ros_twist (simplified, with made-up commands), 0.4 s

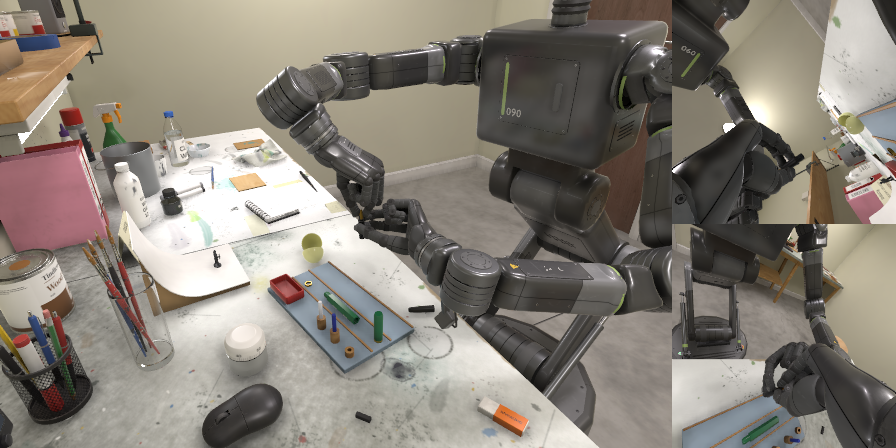R 511 -26 188, -4 -3 -100, -69 72 1, 0, tips 15 38 124, 16 55 126, 6 44 71, -10 40 63, -21 39 57. L 506 -23 158, 50 -87 2, 86 50 -7, 6, tips 15 -35 125, 24 -56 126, 7 -56 125, -11 -43 56, -22 -42 51. Base. Camera 898 478 511, -48 -73 -48, -82 57 -4

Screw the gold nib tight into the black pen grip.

right_twist: {linear: {x: 0.000, y: -0.006, z: -0.002}, angular: {x: -0.09, y: -0.06, z: -1.82}}
right_gripper: {position: 0.000}
right_thumb: {thumb_x: 0.000, thumb_y: 0.000, thumb_z: 0.000}
right_index: {index_x: 0.000, index_y: 0.000, index_z: 0.000}
right_middle: {middle_x: 0.000, middle_y: 0.000, middle_z: 0.000}
right_ring: {ring_x: 0.000, ring_y: 0.000, ring_z: 0.000}
right_little: {little_x: 0.000, little_y: 0.000, little_z: 0.000}
left_twist: {linear: {x: -0.001, y: -0.004, z: 0.000}, angular: {x: 0.00, y: 0.00, z: 0.00}}
left_gripper: {position: 0.000}
left_thumb: {thumb_x: 0.000, thumb_y: -0.002, thumb_z: -0.003}
left_index: {index_x: 0.000, index_y: 0.000, index_z: 0.000}
left_middle: {middle_x: -0.001, middle_y: -0.003, middle_z: 0.001}
left_ring: {ring_x: 0.000, ring_y: 0.000, ring_z: 0.000}
left_little: {little_x: 0.000, little_y: 0.000, little_z: 0.000}
cmd_vel: {linear: {x: 0.000, y: 0.000}, angular: {z: 0.000}}
